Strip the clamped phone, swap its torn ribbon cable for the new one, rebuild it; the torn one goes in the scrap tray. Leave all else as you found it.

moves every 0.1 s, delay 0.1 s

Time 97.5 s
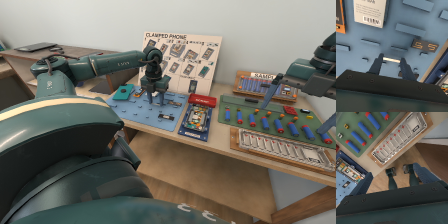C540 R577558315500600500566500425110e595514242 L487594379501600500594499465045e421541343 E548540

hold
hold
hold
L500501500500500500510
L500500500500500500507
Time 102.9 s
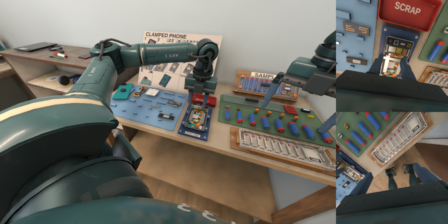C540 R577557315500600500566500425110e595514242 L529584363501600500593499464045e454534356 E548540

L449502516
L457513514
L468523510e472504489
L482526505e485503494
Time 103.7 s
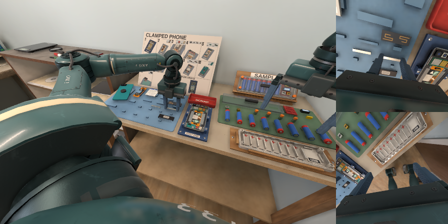C540 R577558315500600500566500425110e595514242 L505595371501600500594499465045e433539350 E548540

hold
L500502500
hold
L500502500500500500510
L500501500500500500507
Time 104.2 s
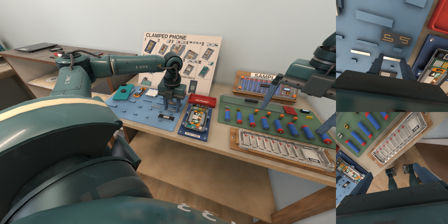C540 R577558315500600500566500425110e595514242 L505596371501600500594499465045e433540350 E548540

hold
L500499500
hold
hold
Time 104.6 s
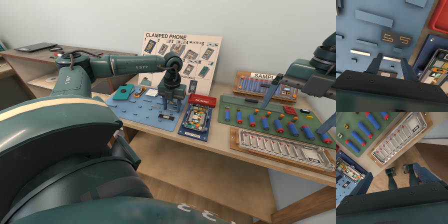C540 R577558315500600500566500425110e595514242 L505596371501600500594499465052e433540350 E548540

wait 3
L500497500
L500494500
L500492500
L501493500
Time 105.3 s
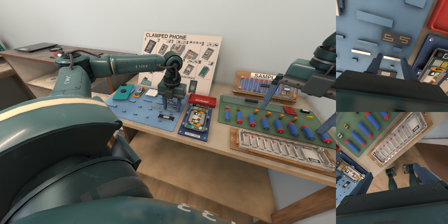C540 R577558315500600500566500425110e595514242 L505595371501600500594499465052e433540350 E548540

L501496500
hold
hold
L500494499500499500460
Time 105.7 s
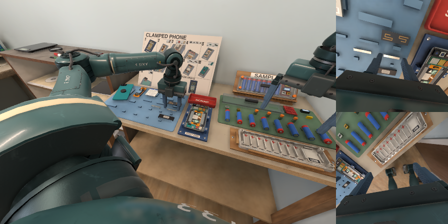C540 R577558315500600500566500425110e595514242 L505593371501600500594499465052e433539350 E548540

L501489498500497500460
L503486495500492500460
L505486492500488500467
L506488490500484500500
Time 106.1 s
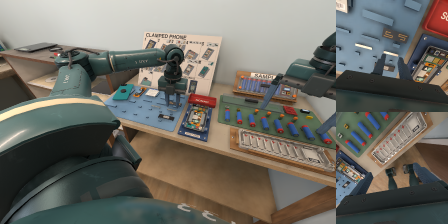C540 R577558315500600500566500425110e595514242 L506589370501600500596499473029e433539350 E548540

L507491488500481500500
L507494488499480500500
L507495487499480500500
L507496488500480500500
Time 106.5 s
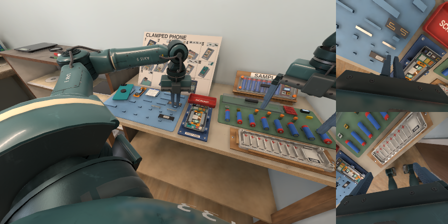C540 R577558315500600500566500425110e595514242 L509585365501600500600499499008e435538351 E548540

L507497488500480500500
L507499488500480500500
L507500487500480500500
L507500487500480500500
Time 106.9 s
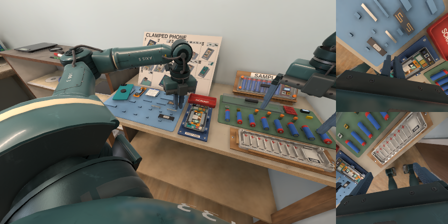C540 R577558315500600500566500425110e595514242 L511584360501600500597499524008e437537352 E548540

L507500488499480500500e506496502
L506500488499480500500e506496502
L507500488500481500500e507497502
L507500487500481500500e506498502
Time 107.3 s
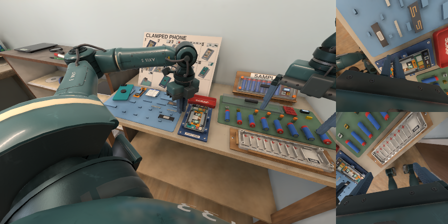C540 R577558315500600500566500425110e595515242 L514585355500600500585500553008e439537352 E548540

L507500488500480500500e506498502
L507499488500480500500
L507500488500480500500
L507501487500480500500
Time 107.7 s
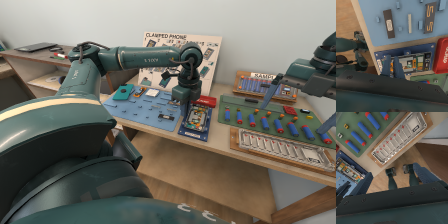C540 R577558315500600500566500425110e595514242 L517584349500600500566500575008e442535353 E548540

L507502488499480500500
L506503489499482500500
L505504490500484500500
L504505493500489500500
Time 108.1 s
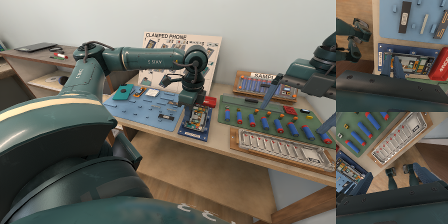C540 R577558315500600500566500425110e595514242 L519585345500600500546500589008e445535354 E548540

L503505496500493500500
L501504498
hold
L500500500
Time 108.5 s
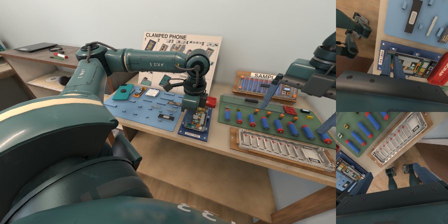C540 R577558315500600500566500425110e595514242 L521587343500600500536500593008e447535355 E548540

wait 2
L500504500
L500509500
L499511500
L499509500
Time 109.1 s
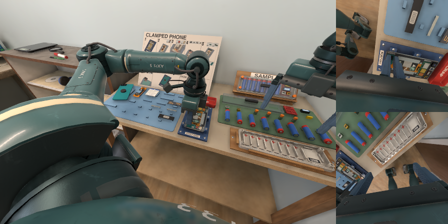C540 R577558315500600500566500425110e595514242 L521589343500600500536500593008e447536355 E548540

L500505500
hold
hold
L500501500500500500492
hold
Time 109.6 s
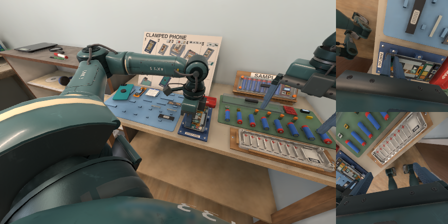C540 R577558315500600500566500425110e595514242 L520591343500600500536500593008e446537355 E548540

hold
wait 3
L500496500
L500491500
L500485500
